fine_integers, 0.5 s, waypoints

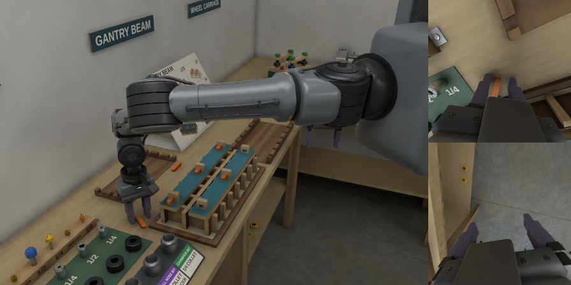R 533 -196 854, 0 0 -100, -43 -90 0, 94. L 407 564 864, -1 0 -100, 10 -99 0, 38. Base. Camera -483 755 1551, 80 -39 -46, -44 -90 -1
53337,-19640,85448,30625,-7001,-8,9400,40657,56450,86437,-31342,-1589,93,3776,0,0,0

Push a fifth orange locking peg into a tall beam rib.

53338,-19635,85551,30626,-6999,-9,9400,40692,56374,86439,-31385,-1586,-43,0,-6,9,5
